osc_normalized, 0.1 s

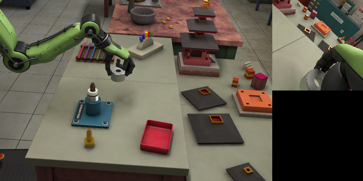R 562 -116 131, -1 0 -100, 99 13 -1, 49, tips 15 15 124, 24 78 125, 7 79 125, -10 43 56. Base. Camera 518 -1207 749, 9 84 -54, 100 -7 6

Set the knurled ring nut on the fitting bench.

[0.030, 0.032, -0.130, -0.009, -0.007, 0.009, 0.28, 0.000, 0.000, 0.000, 0.000, 0.000, 0.000, 0.000, 0.000, 0.000, 0.000, 0.000, 0.000, 0.000, 0.000, 0.000]
